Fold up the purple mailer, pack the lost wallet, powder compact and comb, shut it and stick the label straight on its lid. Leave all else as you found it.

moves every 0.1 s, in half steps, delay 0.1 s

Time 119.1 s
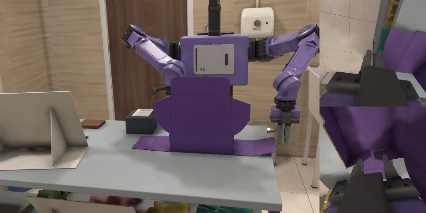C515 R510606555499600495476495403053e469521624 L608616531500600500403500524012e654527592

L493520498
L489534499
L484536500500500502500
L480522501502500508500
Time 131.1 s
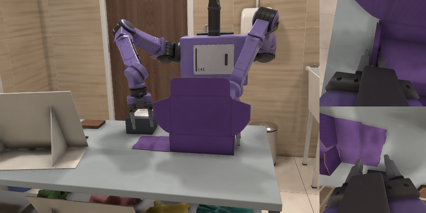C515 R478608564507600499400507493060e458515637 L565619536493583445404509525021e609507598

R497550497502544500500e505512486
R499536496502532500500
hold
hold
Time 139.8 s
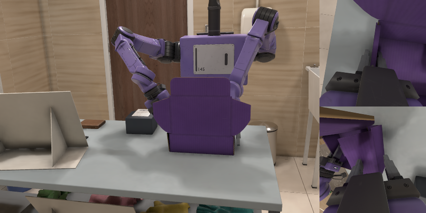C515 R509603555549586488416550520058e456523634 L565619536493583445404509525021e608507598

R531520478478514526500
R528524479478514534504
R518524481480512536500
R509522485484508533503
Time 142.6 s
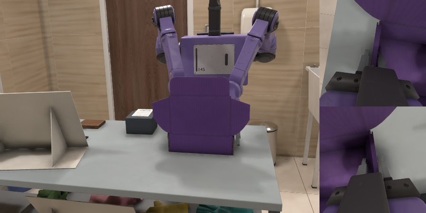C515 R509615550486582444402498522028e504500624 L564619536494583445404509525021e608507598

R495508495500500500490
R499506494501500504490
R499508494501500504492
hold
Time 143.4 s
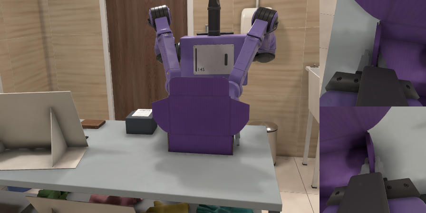C515 R508615550488582444403502523014e500500624 L564619536494583445404509525021e608508598

R499514496
R499520494501500504510
R499522494500498502504
R497512495
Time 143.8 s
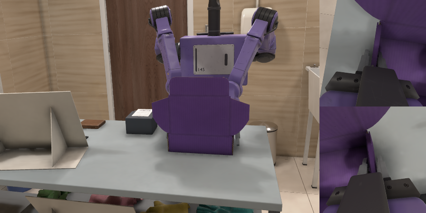C515 R508616550487582444403500523025e501501624 L564619536494583445403509525021e608508598

R495506497500500500500
R495504497
hold
hold
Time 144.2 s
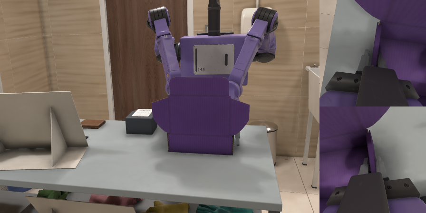C515 R508617549488582443403501522020e499502623 L564619536494583445403509524021e608508598

R495502497502500501490
R495502497502500501490
R495504497502500501492
hold
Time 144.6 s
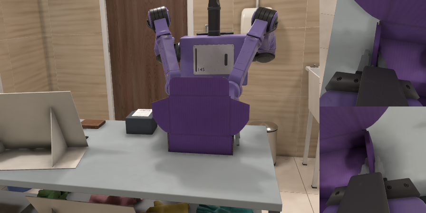C515 R507617550488582444403501523013e499502623 L564619536494583445403509524021e608508598

hold
hold
R501506496
R503510495500498500505
R503518495
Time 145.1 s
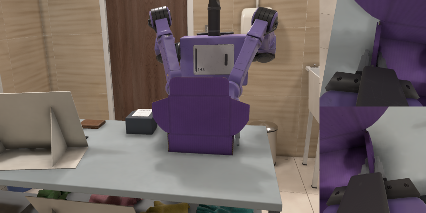C515 R507617550487582444403500523013e501502623 L564619536494583445403509524021e608508598

R503526495500498500509
R503532495
R503534495
hold
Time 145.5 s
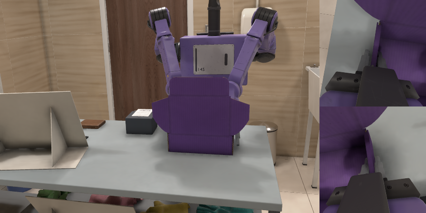C515 R507618550487582444403500523014e500503623 L564619536494583445403509524021e608508598

R503530495
R501530496501498506500
R499530496501498510510
R499530494502498516500
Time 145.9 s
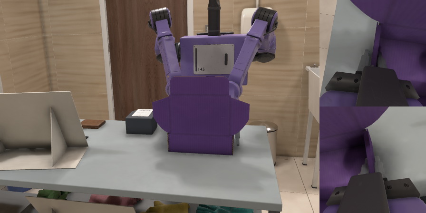C515 R507618550487582445403500523014e501503622 L564619536494583445403509524021e608508598

R499528494502498516500
hold
hold
hold
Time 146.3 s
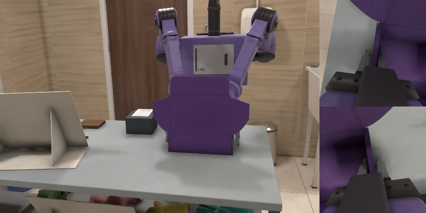C515 R507619550482583447403492522024e508503622 L564619536494583445403509524021e608508598

hold
R502526491495502505494
hold
hold
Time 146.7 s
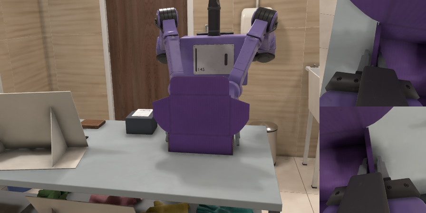C515 R507619550482583448403492521019e508503622 L564619536494583445403509524021e608508598

hold
R502522491
hold
R502520491495502503503
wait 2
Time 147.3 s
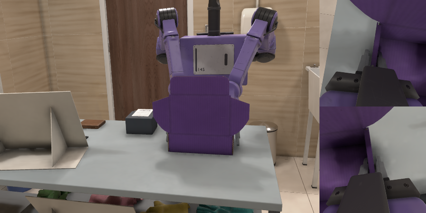C515 R507619550482583448403492521022e508503622 L564619536494583445403509524021e608508598

hold
hold
hold
R504508493494502501509 L501508496495498503509
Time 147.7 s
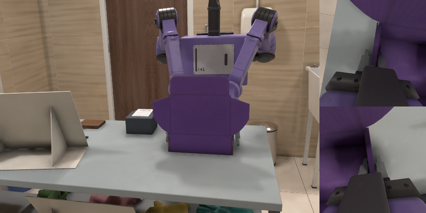C515 R507619550482583447403492521022e508503622 L564619536494583445403509524021e608508598

R504496493496502499500 L500496500497496505500
R503482497503502495500e499482513 L501480504505496505500
R505466503513502493500e482474519 L502464508513496503500
R506450509520502491500 L503448512523498500500
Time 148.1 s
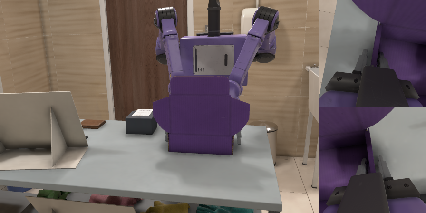C515 R507618550483584449403494522031e507502623 L564618536494584447403507523030e609507599

R510438514530502486500 L502440518531498498500
R509434518537502482500 L500436523539498498500
R508432523543502481500 L500432523545500497500
R508434523541500481500 L501434522547500498500
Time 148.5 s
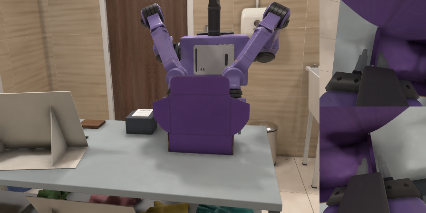C515 R508608552489593464403497523031e492499627 L565608539495592462403504522030e620504598

R509450518530500486500 L504452517535500499500
L503474512
hold
hold
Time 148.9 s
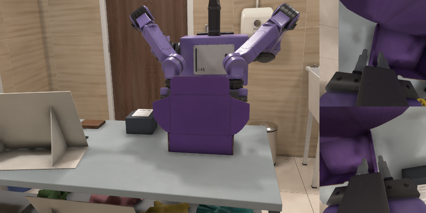C515 R509600555495598479403500523031e480501630 L565600542495598479403500522030e628506596

hold
hold
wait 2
R501500504 L503500503
R501498504 L503500505
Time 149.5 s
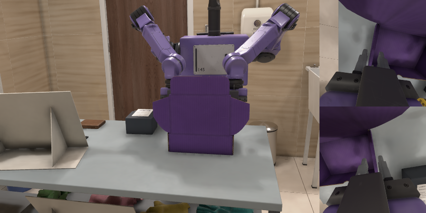C515 R509600555495598479403500523031e480501630 L565600542495598480403500522030e628506596

hold
hold
hold
hold
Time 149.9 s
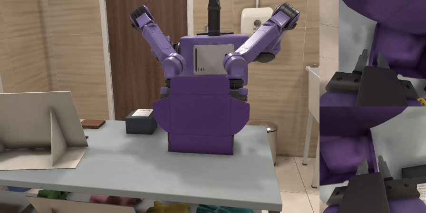C515 R509600556495598479403500523031e480500630 L566600543495598480403500522030e628505597

R465500525502484501500 L512488497501516498500
R431498553503468505500 L526476496501532498500e547506498
R401498574504456507500 L538466495501546498500e565510498
R395498582502454510500 L541464498501550498500e568510501
R393498583502454510500 L540464496501550496500e561510503
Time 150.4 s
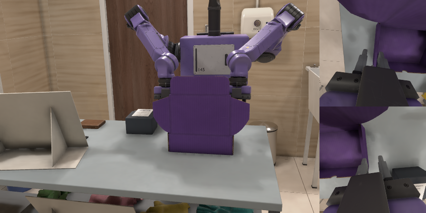C515 R500599562496598480400498509031e472500637 L569597542494598481407501536030e634506596

R392498581504452509500 L540466496503548495500e557512504
R392498581504452509500 L540466494503548495500
R391498581504452509500e414542610 L540466494503548495500
R391498583505452511500e421550619 L541464492501548496500
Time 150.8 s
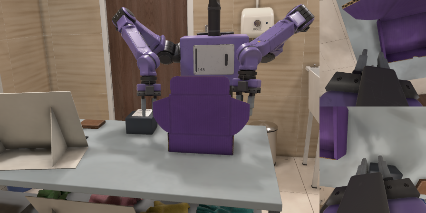C515 R482599575497598480402493482031e456502653 L576591542491598485421502561030e644508597

R396498580505454511532e430560617 L539466492501546496500
R419500564504464509500 L531472492501538498500
R445502545503474505500 L521482493501526498500
R462502528503484505500 L513488493501518498500
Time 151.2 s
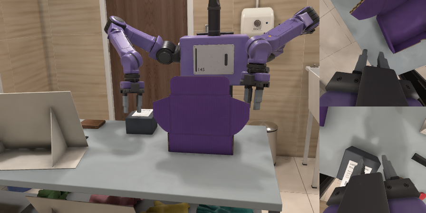C515 R465598588497598480411489457062e443511672 L582585540489599488440503580030e651510598

R469502522503486503500 L510492491501514498500
R469500522503488503500 L511490493502514500500
R475500523502486501500e471576542 L509490496502512500500
R473498523503486503532e455658552 L509488496500512500500
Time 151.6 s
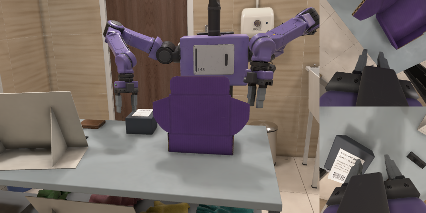C515 R459598592497598481415487448063e440516679 L584583539489599490448503586030e652511598

R464498528501482504500e457734560 L510488491500516498500
R445500535501480506500e487744553 L511486485500522498500
R435500543500478506500e513692550 L514484482501526498500
R430500551502474508500e524626547 L517480477501530498500
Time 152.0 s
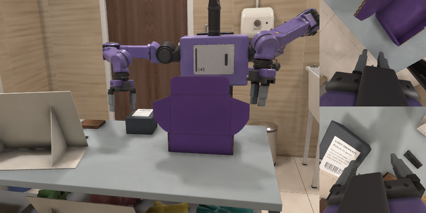C515 R453598597498598482422487439094e434547688 L586581538489599491456503590030e653511598

R419500564502466510500e528580555 L519478470503536497500
R403500574505460511500e528554561 L517474463501544498500
R393500583505456511500e532550560 L514474457501548496500
R389506584505454511500 L512474456501548496500
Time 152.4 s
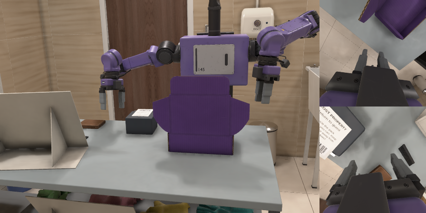C515 R441598606497598481435484426094e439566697 L589577533489599495475502597030e652514597

R392520581505452511500 L511476454501548496500
R399542575505452511500 L513476453501548498500
R411568566505454511500e536548530 L513478453501548498500
R429576553504460509500e534544522 L512480458501542496500
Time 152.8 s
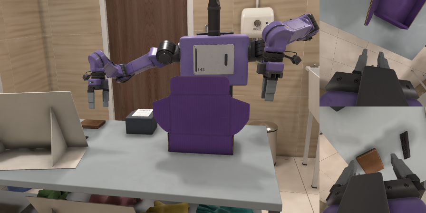C515 R423600619497598482458482411094e445575705 L591573526490599499504501600030e647517593

R457556534504474507500 L506486474501528498500
R480528517
L501498498
hold
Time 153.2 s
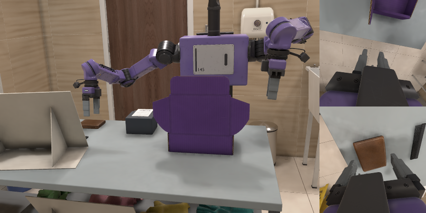C515 R414610626496598483476483404094e449581708 L592570520491600502523500597030e641519591

hold
hold
hold
R498500500
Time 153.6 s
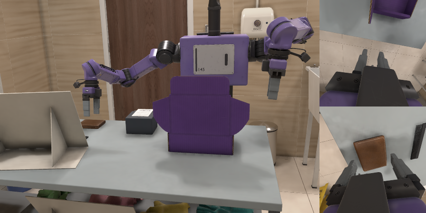C515 R414610626495598483476483404094e449581708 L592570520491600502523500597030e641519591

R498498500 L500498500
hold
L498498499
hold
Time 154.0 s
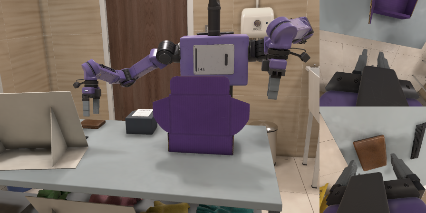C515 R413610626495598483476483404094e449581708 L592570520491600502523500597030e641519591

hold
R500500500
R500502500
R500528498500498500500
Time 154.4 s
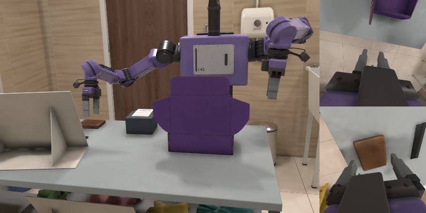C515 R413610626495598483476483404094e449581708 L592570520491600502523500597030e640519591

R500560498500498498500e508508506
R498566492501498498500e503502503
R497548486503500497500
R496522483510500498500
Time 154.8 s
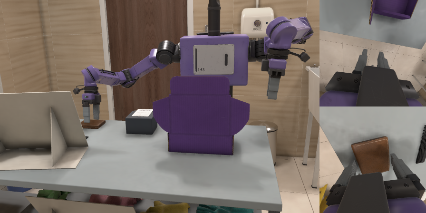C515 R413619625497599484477484404094e450582709 L592570520491600502523500597030e640519591

R497514488517500496500
R499514494523500494500
R500516500525500494500
R500512502517500496500
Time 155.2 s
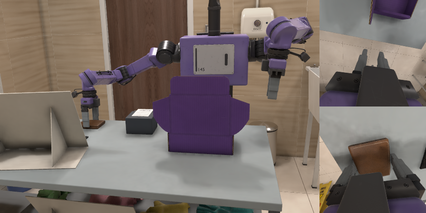C515 R413622623499600494477494403094e445576705 L592570520491600502523500597030e640519591

hold
hold
hold
R500498500500500500495
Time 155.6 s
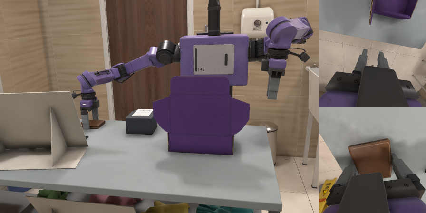C515 R413623624501600500476500403094e442572702 L592570520491600502523500597030e640519591

R500500500
hold
R500500500500500500495
hold
hold
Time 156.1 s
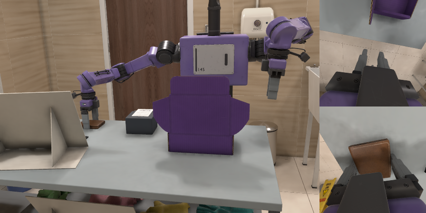C515 R413623624501600500476500403089e442572702 L592570520491600502523500597030e640519591

R500492500500500500495
R500476500500500500495e498496499
R500450500500500502504e493486498
R500424500e489476497
R500418500e487468497
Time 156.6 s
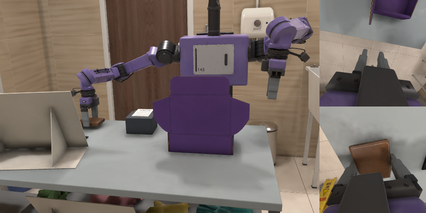C515 R413618623500600500476500403088e442571702 L592570520491600502523500597030e640519591

R502442500e491478496
hold
hold
hold
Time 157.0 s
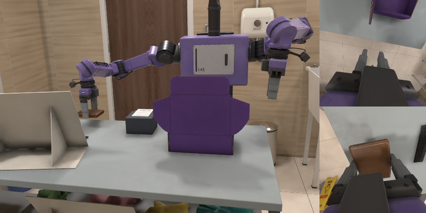C515 R413609623500600500476500403088e440568702 L592570520491600502523500597030e640519591

hold
R500498502
hold
R513494493
R545484472
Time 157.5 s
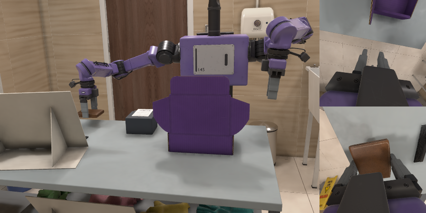C515 R413609624500600500476500403088e440568702 L592570520491600502523500597030e640519591

R578470451
R602462439
R610460435
R611460435
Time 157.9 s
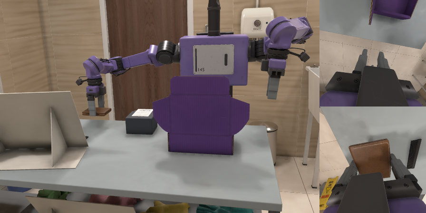C515 R425604616499600500476500403088e438562699 L592570520491600502523500597030e640519591

R610462435
R610462435500498498500
R611466435
R611470435
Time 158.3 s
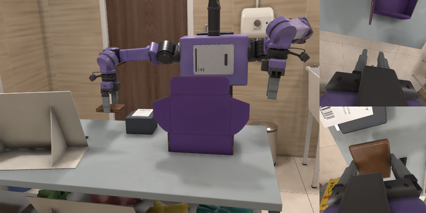C515 R443598605499600501477500403088e435548690 L592570520491600502523500597030e640519591

R613478434
R613484432
R615490432
R614492430
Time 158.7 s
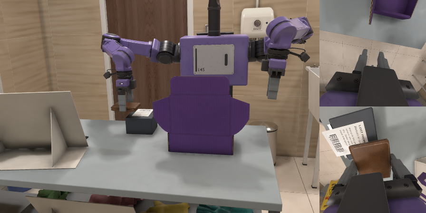C515 R462595594499600501477501403088e436530675 L592570520491600502523500597030e640519591

R616494429
R614494430
R614494430
R614494430
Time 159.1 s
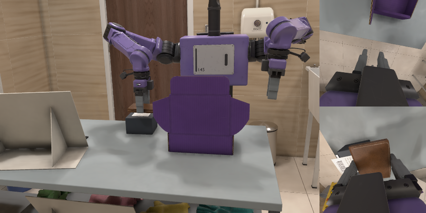C515 R481594583499600501477501403088e444517657 L592570520491600502523500597030e640519591

R615494432e571478404
R615496432
R617496431
R616496429
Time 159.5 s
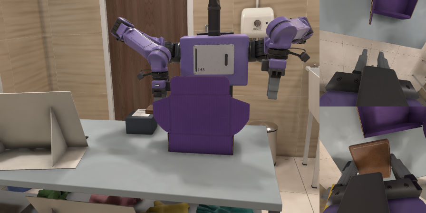C515 R500594572499600501477501403088e456512641 L592570520491600502523500597030e640519591

R616494429e587506420
R614494430e591512426
R614494430
R614496430
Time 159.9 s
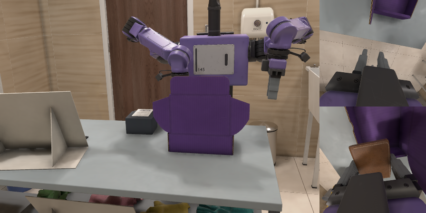C515 R519593561499600501477501403088e471512627 L592570520491600502523500597030e640519591

R612502430
R609520433
R597546443
R570578458e570570460
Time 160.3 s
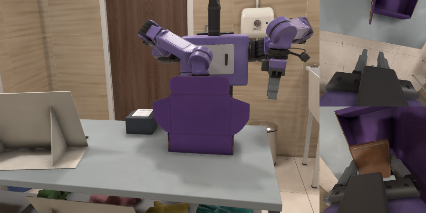C515 R538595550500600501477501403088e489516617 L592570520491600502523500597030e640519591

R543606473
R517622485
R505618495498500499500
R500590498
